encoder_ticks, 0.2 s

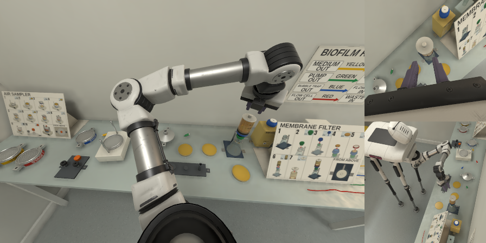R joints -35 109 63 118 87 87 -59, 655 -239 369, 45 -25 -85, -50 -87 0, 32. Torso joints 630. Base. Camera 253 7 648, 74 6 -67, 8 -100 0
1649,3293,2768,3395,3038,3036,1374,32,630,0,0,2048

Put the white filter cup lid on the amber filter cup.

done
